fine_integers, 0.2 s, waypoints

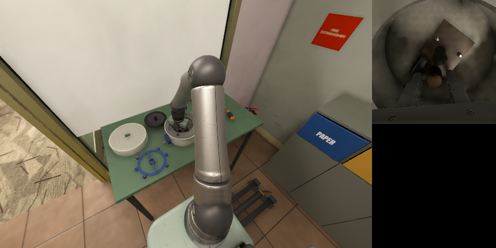R 507 -134 45, 0 0 -100, -77 -64 0, 38. Base. Camera 1 110 722, 59 -34 -73, -50 -86 0
50658,-13425,4540,28417,-13339,17,3826,0,0,0

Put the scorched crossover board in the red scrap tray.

50663,-13419,4574,28421,-13337,28,3826,1,0,0
